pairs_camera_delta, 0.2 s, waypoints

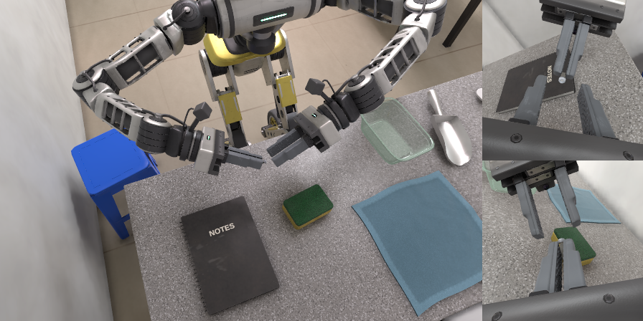R 30 2 662, 95 25 18, 4 48 -88, 5. L 72 -12 661, -81 57 14, -14 -42 90, 38. Camera 691, -2 -49 -87

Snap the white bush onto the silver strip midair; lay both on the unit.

R: position x=+0 y=-1 z=-1 rotation rx=+4.4 ry=+6.3 rz=+3.8 grip=-5 | L: position x=-1 y=+0 z=-1
